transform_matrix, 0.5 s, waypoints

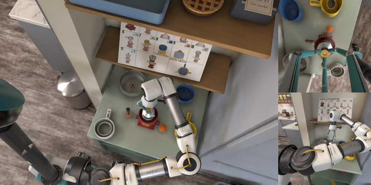R 491 -334 219, 0 0 -100, -89 46 0, 23, tips 0 -17 198, 17 9 199, -15 9 199. Base. Camera 84 -379 1474, 37 9 -93, 23 -97 0
matrix: -0.459 -0.888 0.002 0.491 -0.888 0.459 0.002 -0.334 -0.002 -0.001 -1.000 0.219; gripper: 0.023; thumb: 0.000 -0.017 0.198; index: 0.017 0.009 0.199; middle: -0.015 0.009 0.199
base: 0.000 0.000 0.000

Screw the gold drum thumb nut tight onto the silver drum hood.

matrix: -0.997 0.072 0.000 0.491 0.072 0.997 0.000 -0.334 0.000 0.000 -1.000 0.219; gripper: 0.008; thumb: 0.000 -0.003 0.194; index: -0.007 -0.002 0.190; middle: 0.005 -0.003 0.191
